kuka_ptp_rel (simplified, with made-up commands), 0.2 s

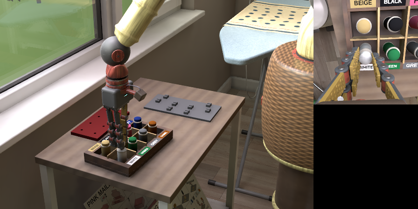R joints -41 42 29 72 0 37 47, 529 433 837, -1 -1 -100, -10 -99 1, 23. Torso joints 294. Camera -85 1468 1541, 39 -81 -44, -90 -43 -1

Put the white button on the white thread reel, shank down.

PTP_REL {A1 -0.12, A2 -0.20, A3 0.38, A4 0.38, A5 -0.18, A6 -0.97, A7 0.28}
GRIP(16.0)
